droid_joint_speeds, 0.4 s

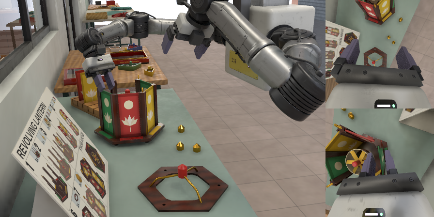R joints 96 24 -97 75 -52 71 -65, 593 -38 202, -19 54 -82, 95 33 0, 27. L joints 80 57 -44 128 -74 87 -19, 402 194 350, 23 -54 -81, -97 -4 -24, 94. Torso joints 225. Base. Camera 768 1149 548, -28 -90 -35, -95 31 -3

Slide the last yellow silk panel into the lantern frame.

[0.30, 0.34, -0.05, 0.34, -0.10, -0.23, 0.80, 0.71, 0.00, 0.00, 0.00, 0.00, 0.00, 0.00, 0.00, 0.00, -0.001, 0.000, 0.000, 0.000]
